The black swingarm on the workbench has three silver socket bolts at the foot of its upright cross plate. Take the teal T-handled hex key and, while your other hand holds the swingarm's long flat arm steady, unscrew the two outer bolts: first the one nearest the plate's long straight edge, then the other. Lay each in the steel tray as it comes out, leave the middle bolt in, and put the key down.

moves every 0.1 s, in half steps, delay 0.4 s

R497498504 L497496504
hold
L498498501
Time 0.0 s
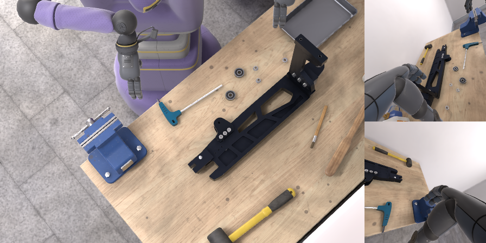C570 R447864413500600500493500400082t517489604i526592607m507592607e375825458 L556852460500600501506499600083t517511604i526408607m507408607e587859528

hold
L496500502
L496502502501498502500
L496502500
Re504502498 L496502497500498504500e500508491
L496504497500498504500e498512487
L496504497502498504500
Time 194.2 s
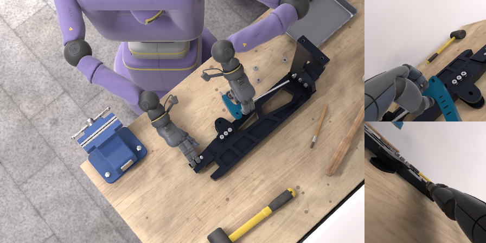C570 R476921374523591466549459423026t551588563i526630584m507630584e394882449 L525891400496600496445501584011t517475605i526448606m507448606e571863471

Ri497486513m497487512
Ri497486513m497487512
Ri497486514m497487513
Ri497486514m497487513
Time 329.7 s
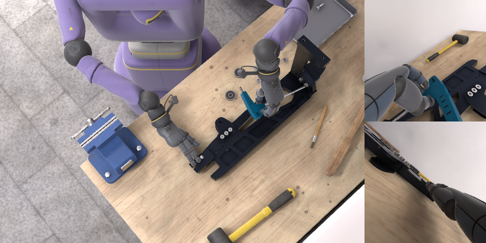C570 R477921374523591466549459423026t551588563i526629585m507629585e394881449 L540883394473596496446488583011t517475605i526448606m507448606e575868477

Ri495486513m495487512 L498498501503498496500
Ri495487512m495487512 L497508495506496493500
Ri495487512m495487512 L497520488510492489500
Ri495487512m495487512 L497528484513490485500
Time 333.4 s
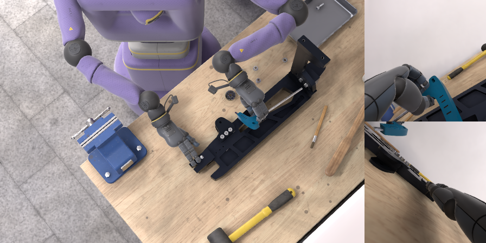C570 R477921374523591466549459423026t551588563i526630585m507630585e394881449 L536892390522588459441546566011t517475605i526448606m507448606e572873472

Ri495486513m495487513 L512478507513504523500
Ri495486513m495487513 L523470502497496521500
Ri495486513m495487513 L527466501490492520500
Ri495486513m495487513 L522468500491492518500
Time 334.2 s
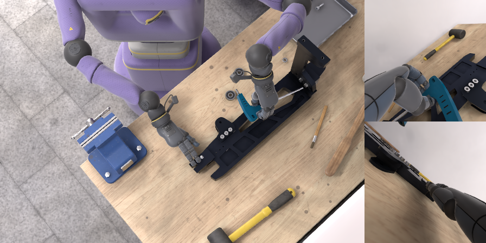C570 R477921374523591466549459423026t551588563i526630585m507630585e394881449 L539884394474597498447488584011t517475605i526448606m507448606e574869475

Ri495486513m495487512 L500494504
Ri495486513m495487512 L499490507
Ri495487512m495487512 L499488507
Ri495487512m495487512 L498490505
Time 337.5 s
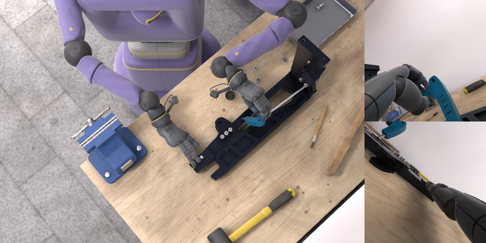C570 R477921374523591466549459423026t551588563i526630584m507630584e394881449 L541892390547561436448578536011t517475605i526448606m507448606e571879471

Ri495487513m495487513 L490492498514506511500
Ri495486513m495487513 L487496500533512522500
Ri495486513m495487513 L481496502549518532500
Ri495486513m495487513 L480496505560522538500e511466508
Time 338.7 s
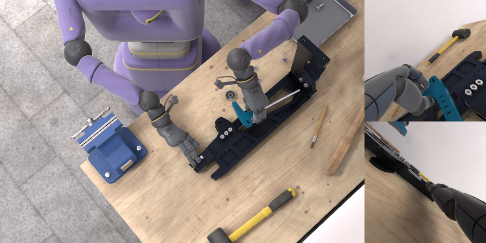C570 R477921374523591466549459423026t551588563i526630585m507630585e394881449 L532891392492600501448495585011t517475605i526448606m507448606e570870469

Ri495486513m495487513
Ri495486513m495487513 L505490502495498504500
Ri495486513m495487513 L521474503491494513500
Ri495486513m495487513 L533462504488492521500
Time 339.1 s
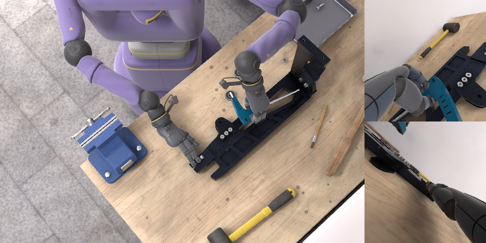C570 R477921374523591466549459423026t551588563i526630585m507630585e394881449 L532891393489599507450488586011t517475605i526448606m507448606e569870468

Ri495486513m495487513 L536462505488492521500
Ri495486513m495487513 L527470505490494516500
Ri495486513m495487513 L515484504
Ri495486513m495487513 L504492505499498503500
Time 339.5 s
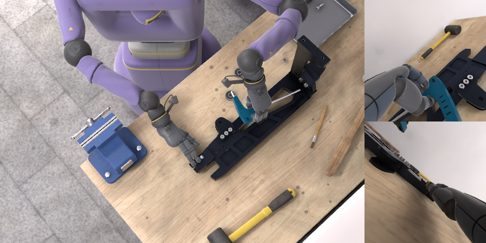C570 R477921374523591466549459423026t551588563i526630585m507630585e394881449 L535887393482598502448489585011t517475605i526448606m507448606e572869472

Ri495486513m495487513
Ri495486513m495487513 L500494504
Ri495486513m495487513 L501492506
Ri495486513m495486513 L499490507
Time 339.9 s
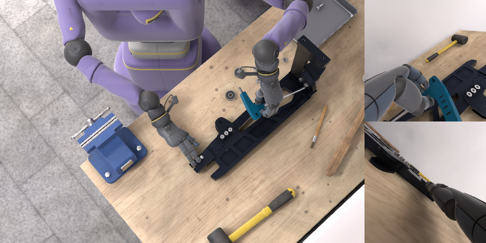C570 R477921374523591466549459423026t551588563i526630585m507630585e394881449 L540883394473596496446488584011t517475605i526448606m507448606e575869476

Ri495486513m495486513 L498490505
Ri495486513m495487512 L499492503501500497500
Ri495486513m495487512 L497498499503498496500
Ri495486512m495487512 L497508495506496493500
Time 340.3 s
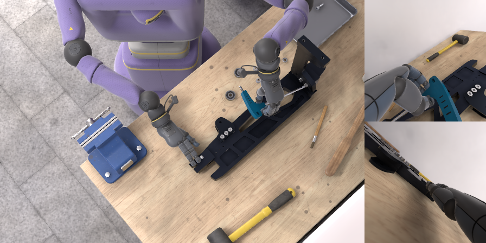C570 R477921374523591466549459423026t551588563i526630585m507630585e394881449 L540881395472596496446488583011t517475605i526448606m507448606e575869477

Ri495486513m495487512 L497520488510494489500
Ri495486513m495487512 L499530485513492485500
Ri495486513m495486513 L501532484512490483500
Ri495486513m495486513 L499532489512494483500
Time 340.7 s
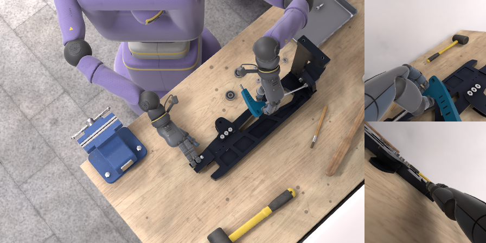C570 R477921374523591466549459423026t551588563i526629585m507629585e394881449 L540881395474596497445488583011t517475605i526448606m507448606e574869475

Ri495486513m495486513 L497530499509500482500
Ri495485514m495486513 L496524506505502487500
Ri495485514m495486513
Ri495485514m495486513 L503502505501500497500
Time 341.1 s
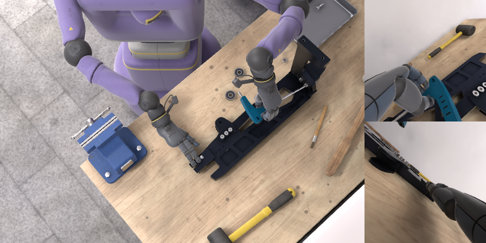C570 R477921374523591466549459423026t551588563i526629585m507629585e394881449 L540889391486599505439488579011t517475605i526448606m507448606e570870469

Ri495485514m495486513
Ri495485514m495486513
Ri495485514m495486513 L501498502
Ri495485514m495486513 L497500499
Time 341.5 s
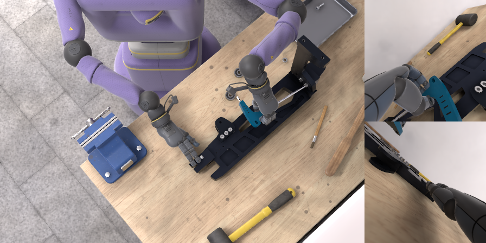C570 R477921374523591466549459423026t551588563i526629585m507629585e394881449 L539892391492599507440490579011t517475605i526448606m507448606e569870468

Ri495485514m495486513 L492498497
Ri495485514m495486513 L485498496501502502500
Ri495486514m495486513 L477494498499508503500
Ri495486514m495486513 L472492507497514504500
Ri495486513m495487513 L472492511498516505500
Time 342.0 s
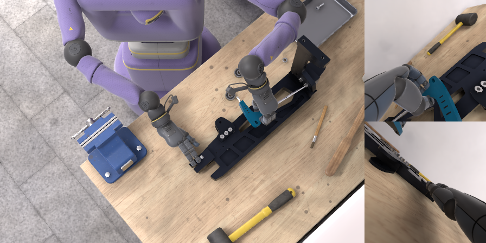C570 R477921374523591466549459423026t551588563i526629585m507629585e394881449 L539892391492599507439490579011t517475605i526448606m507448606e569870467

Ri495486513m495487513 L477494511498514505500
Ri495486513m495487513 L484494508497508504500
Ri495486513m495487513 L492494506499504503500
Ri495487513m495487512
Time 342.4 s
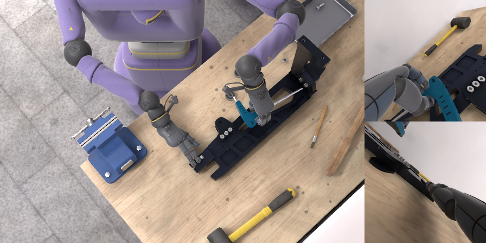C570 R477921374523591466549459423026t551588563i526629585m507629585e394881449 L534891392490599507447489584011t517475605i526448606m507448606e568871467

Ri495487513m495488512 L500498500
Ri495487512m495488512
Ri495487512m495488512 L505490502497498504500e505492506
Ri495487513m495487512 L521474503491494513500
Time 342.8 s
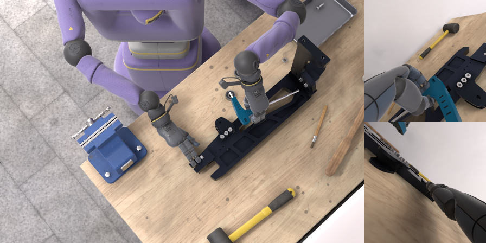C570 R477921374523591466549459423026t551588563i526630585m507630585e394881449 L532891393488599507450488586011t517475605i526448606m507448606e569871468

Ri495487512m495488512 L536462505487490519500
Ri495487512m495488512 L536462505488490521500
Ri495487512m495488512 L527472505491492518500
Ri495487512m495488512 L515484504t505464481
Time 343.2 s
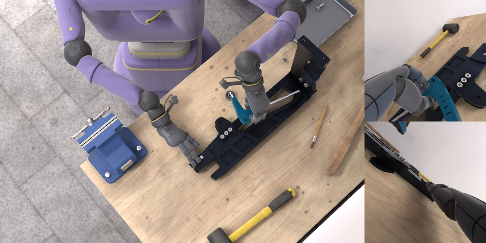C570 R477921374523591466549459423026t551588563i526630585m507630585e394881449 L534888393484599504449489585011t517475605i526448606m507448606e571870470

Ri495487512m495488512 L504494505
Ri495487512m495488512 L502496504
Ri495487512m495488512 L500494504
Ri495487512m495488512 L501490506
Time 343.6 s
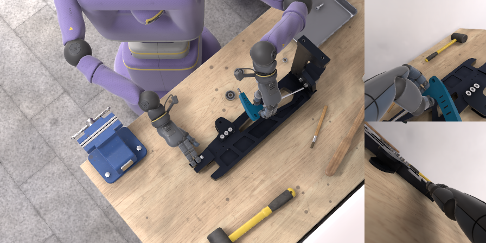C570 R477921374523591466549459423026t551588563i526630585m507630585e394881449 L539883393472596496446488583011t517475605i526448606m507448606e575869476

Ri495487512m495488512 L499488507
Ri495487512m495488511 L499490507
Ri495487512m495488511 L497494504
Ri495487512m495488512 L497498499503498496500
